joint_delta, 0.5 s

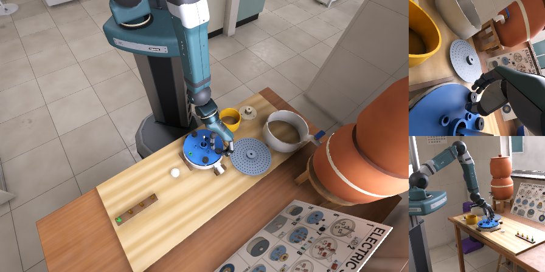R joints -52 55 117 -32 -30, 378 406 72, 32 -8 -94, 24 97 0, 32, tips 15 23 125, 24 70 125, 6 71 125. Torso joints 728. Base. Camera 732 419 748, -51 -10 -86, -23 97 2

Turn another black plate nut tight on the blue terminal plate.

R500501499499500488t500506500i500495500m500495500
